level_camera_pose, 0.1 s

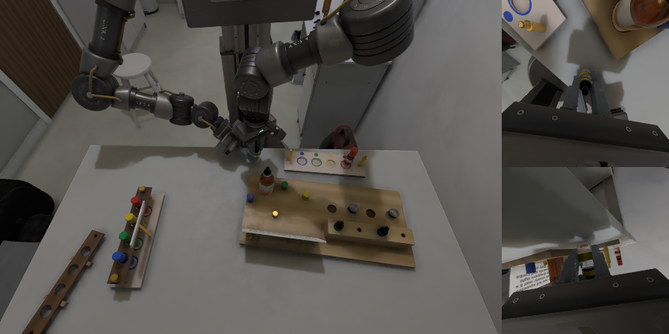R 4 641 459, 75 53 -40, 47 0 88, 23. L 8 599 456, 0 100 -1, -84 0 -55, 20. Base. Camera 666, -1 84 54, 100 1 0
R501660365575553460547500588023 L502650364500600499416500445020 B500500500

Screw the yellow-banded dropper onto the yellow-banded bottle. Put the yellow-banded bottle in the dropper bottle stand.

R501660364575553460547500588000 L502650364500600500400500490000
